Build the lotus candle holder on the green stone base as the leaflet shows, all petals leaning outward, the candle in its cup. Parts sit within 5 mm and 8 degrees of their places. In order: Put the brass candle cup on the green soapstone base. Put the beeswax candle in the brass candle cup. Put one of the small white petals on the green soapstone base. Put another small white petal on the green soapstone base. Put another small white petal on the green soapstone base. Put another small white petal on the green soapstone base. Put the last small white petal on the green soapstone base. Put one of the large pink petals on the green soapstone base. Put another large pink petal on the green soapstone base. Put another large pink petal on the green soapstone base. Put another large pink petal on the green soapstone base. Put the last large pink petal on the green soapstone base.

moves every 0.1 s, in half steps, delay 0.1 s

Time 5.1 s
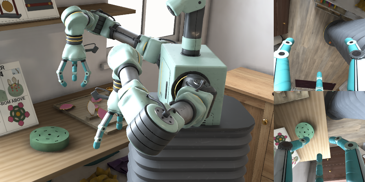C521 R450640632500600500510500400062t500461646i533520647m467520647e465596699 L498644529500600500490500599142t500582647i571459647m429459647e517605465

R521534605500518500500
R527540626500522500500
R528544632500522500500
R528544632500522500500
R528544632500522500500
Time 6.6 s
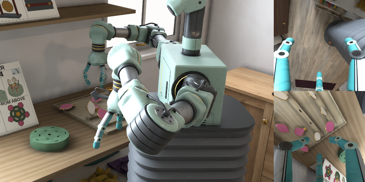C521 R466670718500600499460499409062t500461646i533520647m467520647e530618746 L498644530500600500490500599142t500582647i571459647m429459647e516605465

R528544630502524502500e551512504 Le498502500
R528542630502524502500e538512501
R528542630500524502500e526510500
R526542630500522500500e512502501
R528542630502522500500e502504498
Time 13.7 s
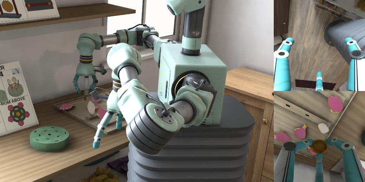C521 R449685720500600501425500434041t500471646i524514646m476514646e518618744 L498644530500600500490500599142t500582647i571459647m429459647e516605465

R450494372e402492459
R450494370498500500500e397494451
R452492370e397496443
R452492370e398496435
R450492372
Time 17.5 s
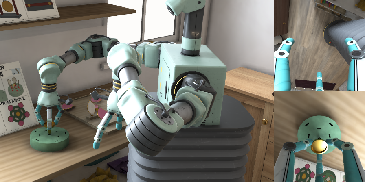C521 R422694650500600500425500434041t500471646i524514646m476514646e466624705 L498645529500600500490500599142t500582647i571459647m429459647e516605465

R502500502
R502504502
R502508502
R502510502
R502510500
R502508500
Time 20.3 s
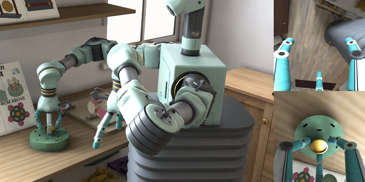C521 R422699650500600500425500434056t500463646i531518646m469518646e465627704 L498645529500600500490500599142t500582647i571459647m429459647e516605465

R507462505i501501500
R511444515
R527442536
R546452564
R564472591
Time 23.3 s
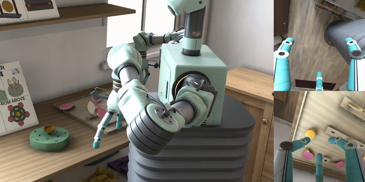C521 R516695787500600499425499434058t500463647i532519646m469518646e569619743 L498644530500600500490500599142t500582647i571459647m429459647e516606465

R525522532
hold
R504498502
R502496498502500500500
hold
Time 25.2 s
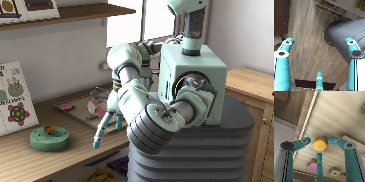C521 R520708792500600500425500434055t500465646i530518647m469518646e566626744 L498644530500600500490500599142t500582647i571459647m429459647e516605465

hold
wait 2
Rt500508500i493495500m507496500
Rt500511500i490494500m510494500
Rt500511500i490494500m510494500
Rt500504499i494497498m506497498
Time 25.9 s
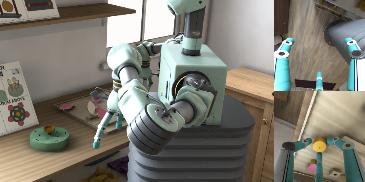C521 R520708792500600500425500434044t500471646i526515647m474515647e566626744 L498644530500600500490500599142t500582647i571459647m429459647e516605465

Rt500509497i488493495m512493495
Rt500514494i482489490m517490491
Rt500514494i482489491m517490492
Rt500512496i485491493m514492494
Rt500509497i488493495m511494496
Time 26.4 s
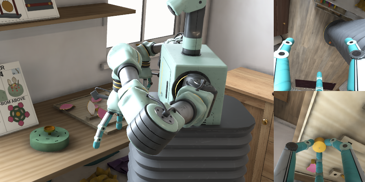C521 R520708792500600500425500434033t500476646i521512646m479512646e566626744 L498644530500600500490500599142t500582647i571459647m429459647e516605465

hold
Rt500509496m512493495
hold
R502492498
R502484498
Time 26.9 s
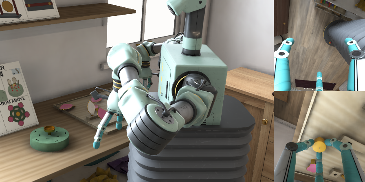C521 R520708792500600500425500434033t500476646i521512646m479512646e566626744 L498644530500600500490500599142t500582647i571459647m429459647e516605465

R495468486
R483450469
R465434445
R449424422e518470496
R438424407t500510496i487492494m513493494e508476499
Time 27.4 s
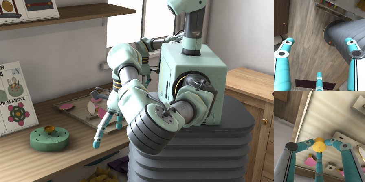C521 R517700788500600500425500434033t500476646i521512646m479512646e568622743 L498644530500600500490500599142t500582647i571459647m429459647e516605465

R433426400t500512495i485490493m515492493e496482502
R430440394t500513495i484489492m516491492
R426458390t500514494i482489491m517490491
R424478386m517490492
R421488383t500509497i488493495m511494496
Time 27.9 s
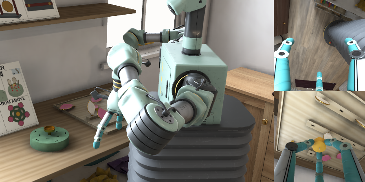C521 R501686764500600501425500434033t500476646i521512646m479512646e567617744 L498644530500600500490500599142t500582647i571459647m429459647e516605465

R421494381e431510516
R421496381e419512511
R421496381t500510496e406512508
R421496381
R419496381
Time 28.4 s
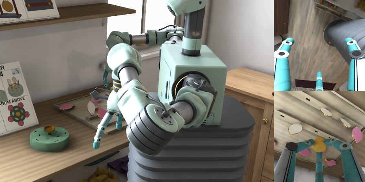C521 R482684737500600501425501434033t500475646i521512646m479512646e551619747 L498645530500600500490500599142t500582647i571459647m429459647e516606465

R419498381
R421498381498500500500
R421498381
R421496383
R421496383
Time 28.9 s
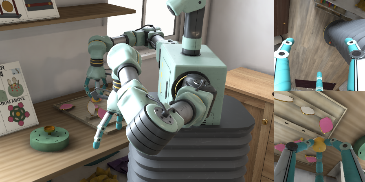C521 R462685709501600500425501434033t500476646i521512646m479512646e522619745 L498644530500600500490500599142t500582647i571459647m429459647e516605465

R421496383e367498446
R421498381e368494435
R421496381e375498423
R421496381e382502418
R421496383
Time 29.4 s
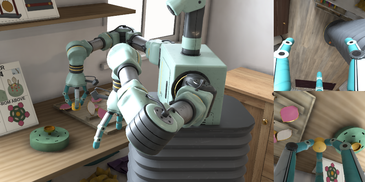C521 R443685681501600500425501434033t500476646i521512646m479512646e491619731 L498645529500600500490500599142t500582647i571459647m429459647e516605465

R421498383
R428504392i488492495m511493495
R440514407t500511496i486491494m513492494
R458520435t500513494i484490492m515491492
R479522466t500513495
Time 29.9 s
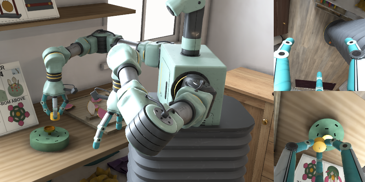C521 R425686655501600500425501434033t500476646i521512646m479512646e469620710 L498645529500600500490500599142t500582647i571459647m429459647e516605465

R493516489t500513494
Rt500509497i489492495m510494496
R502500502
hold
Rt500510496
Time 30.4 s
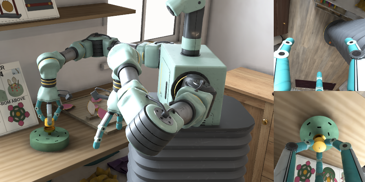C521 R422689650500600500425500434033t500475646i522511646m479512646e466623705 L498644529500600500490500599142t500582647i571459647m429459647e516605465

hold
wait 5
R502500500
R500504500
R500508500
R500510502
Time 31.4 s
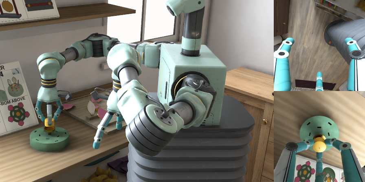C521 R422690650500600500425500434033t500475646i522511646m479512646e466623705 L498645529500600500490500599142t500582647i571459647m429459647e516605465

R502510502500500502500i489494495m509494496
R502510502
R502510502
R502510500
R502510500
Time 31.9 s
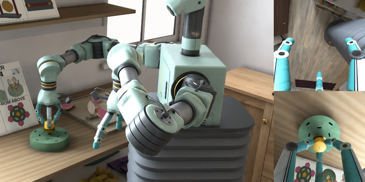C521 R422693651500600500425500434033t500475646i521512646m479512646e466625705 L498645529500600500490500599142t500582647i571459647m429459647e516605465

R502510500
R502510502
hold
R502496502t500511495i487491494m513492494
hold
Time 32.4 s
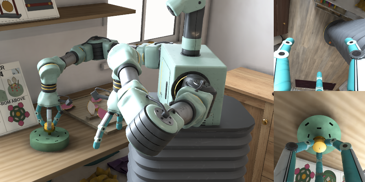C521 R422695650499600500425499434033t500476646i521512646m479512646e466626705 L498644529500600500490500599142t500582647i571459647m429459647e516605465

hold
R502498500
hold
hold
Rt500506498i493495497m507496497
Rt500499500i499500500m501500500
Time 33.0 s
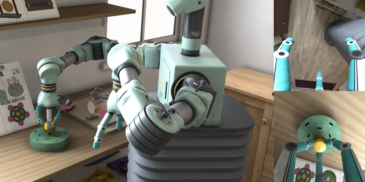C521 R422695650499600500425500434034t500475646i522512646m479512646e466626705 L498645529500600500490500599142t500582647i571459647m429459647e516605465

Rt500498500i501501500m499501500
Rt500498500i502501500m498501500
Rt500497500i503502500m497502500
Rt500497500i503502500m497502500
Ri503502500m497502500
Rt500498500m497502500
Ri502501500
Rt500498500
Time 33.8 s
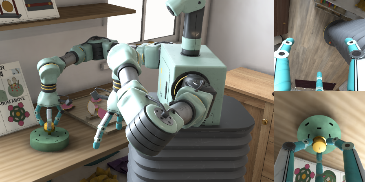C521 R422695650499600500425500434046t500470646i527515646m473515646e466626705 L498645529500600500490500599142t500582647i571459647m429459647e516605465

R502492502
R502482502t500499501
R504466504500496500500
R507454509498490498500
R514452527498472498500
R525464550496448496500
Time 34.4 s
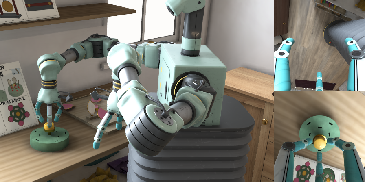C521 R422690651500600500427500432048t500468647i527516646m473516646e466623706 L498645529500600500490500599142t500582647i571459647m429459647e516605465

R534480571492426495500
R540492585489410493500
R542496591488404495500
R544500590488400497500
R544500590486400497500
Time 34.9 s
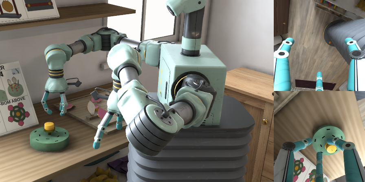C521 R429685667505600494477496403048t500468647i527516646m473516646e477618719 L498644529500600500490500599142t500582647i571459647m429459647e516605465

R542500591484400499500
R542498591482402500500
R542498591480402502500
R544498590478400504500
R544500590476400506500
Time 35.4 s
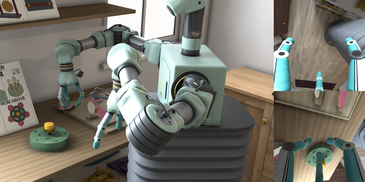C521 R439686688513598488553483417048t500468647i527516646m473516646e491617731 L498644529500600500490500599142t500582647i571459647m429459647e516605465

R544500590476402506500
R544500590475402508500
R542502587475404510500
R540506585473406510500
R534510571477420510500
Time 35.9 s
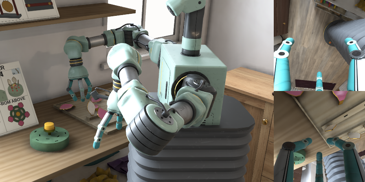C521 R449686709520596480596477484048t500468647i527516646m473516646e505617739 L498644529500600500490500599142t500582647i571459647m429459647e516605465

R527512552481438508500
R517510529488462505500
R509504513494482503500
hold
hold
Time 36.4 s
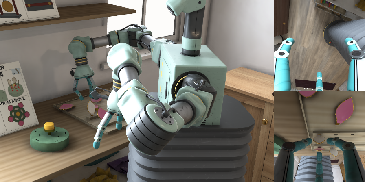C521 R454689721524594477594483529048t500468647i527516646m473516646e509618741 L498644530500600500490500599142t500582647i571459647m429459647e516605465

hold
hold
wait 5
R503506494t500504500i497499500m502499500
R505516490500498498500t500511500i491495500m509495500
R509530487498498496500t500504499i495498499m504497499e486504495
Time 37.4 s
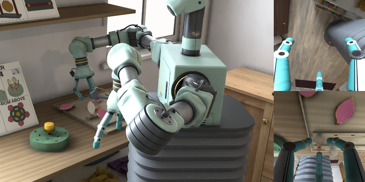C521 R455690720524594477594483530045t500470647i526515646m474515646e509618741 L498644530500600500490500599142t500582647i571459647m429459647e516605465

R511536487t500502500i498499500m501499500e488504497
R511534489t500503500i496498500m504498500e492504497
R509524491i497498501m503499501
R508512495m504498500
Rt500504499i496497499m504498499
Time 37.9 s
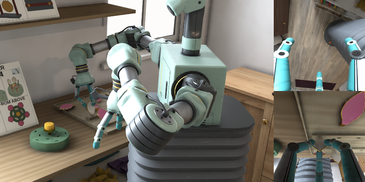C521 R456697718526594476593482531029t500478647i519511647m480512647e508619740 L498644530500600500490500599142t500582647i571459647m429459647e516605465

R502498498t500509497i490494495m510494496
Rt500499500i500499500m501500500
Rt500497501i503502501m498501501
Rt500497501i504502502m497502502
Rt500503501i497499501m502499501
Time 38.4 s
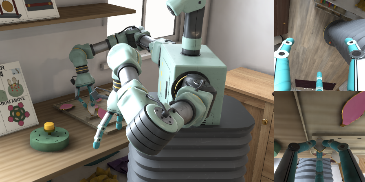C521 R456698718526594476594482531024t500480646i517510646m483510646e508619740 L498644529500600500490500599142t500582647i571459647m429459647e516605465

Ri497498500
Rt500504500i496498500m504498500
Rt500505500i496498500m504497500
Rt500505500i496498500m504497500
Rt500505500i496498500m504497500
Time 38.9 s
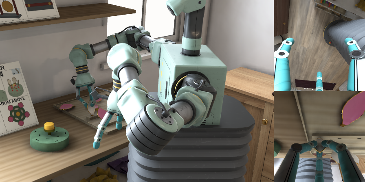C521 R456698718526594476593482531014t500486647i513507647m487507647e508619740 L498644530500600500490500599142t500582647i571459647m429459647e516605465

Rt500505500i496498500m505497500
Rt500505500i496498500m505498500
Rt500501500i496497500m501500500
Rt500503498i496498498m505497497
Rt500508495i490495494m512492492
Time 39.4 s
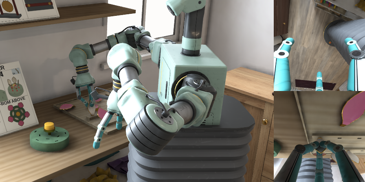C521 R456698718526594476594482531005t500490647i509504647m490506648e508619740 L498644529500600500490500599142t500582647i571459647m429459647e516605465

Rt500513493i486493490m517489488
Rt500512493i486494490m517489488
Ri487495492
hold
Rm516489489
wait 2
R502492500
R502484500
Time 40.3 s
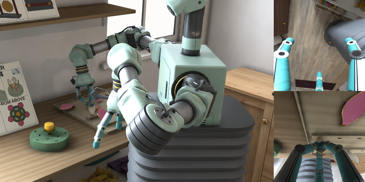C521 R456698718526594476594482531000t500493645i507503645m492505646e508619740 L498644530500600500490500599142t500582647i571459647m429459647e516605465

R500468496i487496493m516488489
R497452490500502500500
R483440471502504500500
R465438449502506502500
R445446425502506502500t500510495i486497493
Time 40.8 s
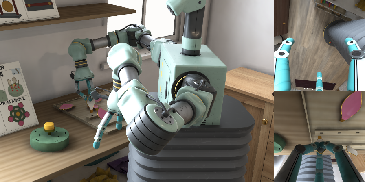C521 R454689715525594476594482529000t500493645i506503645m491505646e508618740 L498644530500600500490500599142t500582647i571459647m429459647e516605465

R430460408502508502500
R423476396502510502500
R418488391502510502500
R420494391502510502500
R420496391502510504500t499510494i486497492m516487488
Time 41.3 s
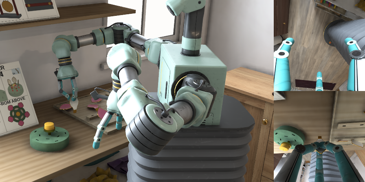C521 R437682692522595476596483522000t500493646i506503645m491505646e492615731 L497645529500600500490500599142t500582647i571459647m429459647e516605465

R420496391502510504500
R418498391502510504500e414496411
R427502400502510504500e424502414
R438508417502508504500
R459514443t499510494i487498492
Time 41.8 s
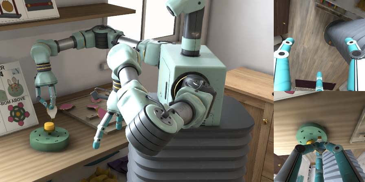C521 R418683668519595477598484514000t500493645i506503645m491505646e472615713 L498645529500600500490500599142t500582647i571459647m429459647e516606465

R479516470500504502500
R495512490
hold
R502500502t499510495i487499494m516487488
hold
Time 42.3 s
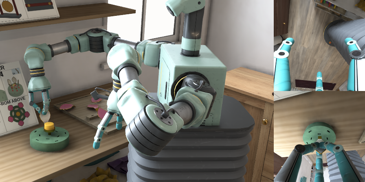C521 R413686662517596477598485512000t500493645i506503645m491505646e466617706 L498644529500600500490500599142t500582647i571459647m429459647e516606465

hold
hold
hold
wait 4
R502500500500498500500
R500504500500498498500t499509495i488499494m517487487
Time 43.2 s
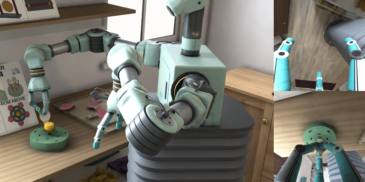C521 R413686662517596477598485512000t500493646i506504645m491505646e466617706 L498645529500600500490500599142t500582647i571459647m429459647e516606465

R500508500498498496500t499509495
R498508500498498496500t499509495
R498508500498496496500t499509495i488500494
R500508500t499509495m517486487
R502510500t499509495
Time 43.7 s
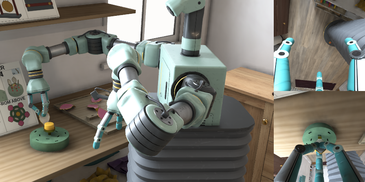C521 R413688662521595476597482514000t500493646i506504645m491505646e465619704 L498645529500600500490500599142t500582647i571459647m429459647e516606465

R502510500t499509495
R502510500t499509495
R502508502t499509495
R502510502t499509495
R502510500t499509495
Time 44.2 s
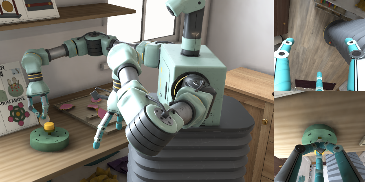C521 R412691662521595476597482515000t500493646i506504645m491505646e464620703 L498645529500600500490500599142t500582647i571459647m429459647e516606465

R502510500t499509495i489500495
R502508500t498509495
R502506500t498509495
R504502500t498509495
Rt498509495i489501495
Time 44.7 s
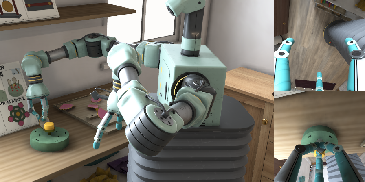C521 R412694662521595476597482515000t500493646i506504645m491505646e464622703 L498645529500600500490500599142t500582647i571459647m429459647e516606465

Rt498509495
R502498500t498509495
Rt498509495
Rt498509495
Rt498509495
Rt498509495m518486486
Rt498509495
Rt499505498i495501498m509493494
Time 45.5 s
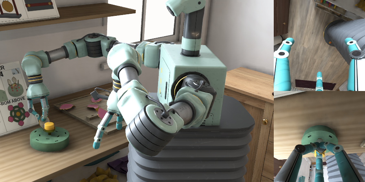C521 R412694662521595476597482515000t500493646i506504645m491505646e464622703 L498645529500600500490500599142t500582647i571459647m429459647e516606465

Rt500501500i499500500m500500501
Rt500498500i501501500m499501500
Rt500497500i502501500m498501500
Rt500496500i503502500m498501499
Rt500491500i508505500m494503499
Rt500490500i509505500m492504499
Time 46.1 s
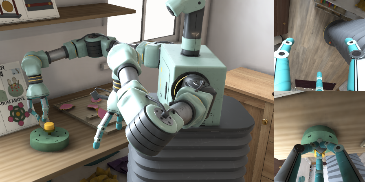C521 R412694662521595476597482515007t500490646i508505646m488507647e464622703 L498645529500600500490500599142t500582647i571459647m429459647e516606465

Ri508504501m495503500
hold
Rt500498501
R502492502
R500482504
